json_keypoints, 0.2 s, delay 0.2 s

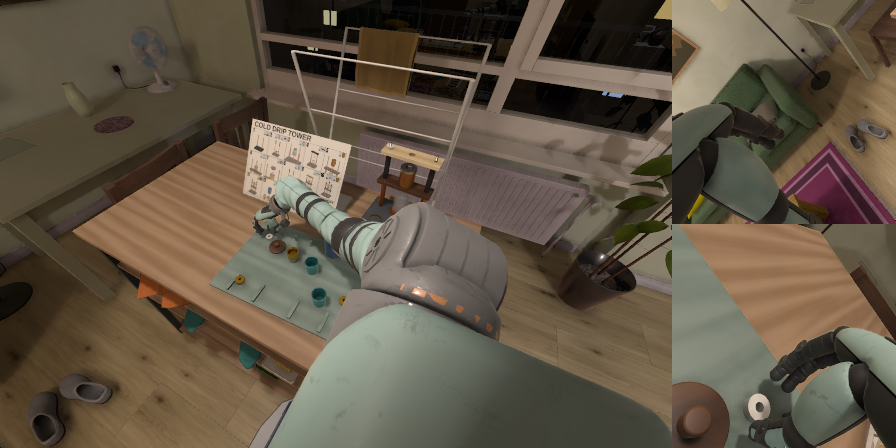R 498 -508 40, 0 0 -100, 97 25 0, 35, tips 12 16 105, 20 63 106, 6 63 105. L 461 319 527, 0 0 -100, -100 0 0, 81, tips 13 10 103, 18 -89 104, 3 -90 105. Base. Head -63 46. Camera 32 -72 698, 31 -62 -72, -89 -46 1
{"right": {"points": [498.4, -508.0, 159.6, 471.9, -515.1, 39.6, 525.1, -501.3, 39.6], "thumb": [12.2, 15.8, 104.7], "index": [20.3, 63.5, 106.0], "middle": [5.6, 63.2, 105.5]}, "left": {"points": [461.2, 318.6, 646.9, 411.1, 318.7, 526.8, 511.7, 318.8, 527.0], "thumb": [12.7, 10.3, 103.3], "index": [17.8, -89.0, 104.3], "middle": [3.4, -89.5, 105.2]}, "base": [0.0, 0.0, 0.000], "head": [-1.098, 0.800]}

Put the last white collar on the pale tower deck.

{"right": {"points": [498.1, -508.4, 142.3, 471.6, -515.6, 22.2, 525.0, -501.8, 22.3], "thumb": [12.4, 15.5, 104.7], "middle": [5.6, 63.3, 105.4]}, "base": [0.0, -0.1, 0.000], "head": [-1.096, 0.799]}
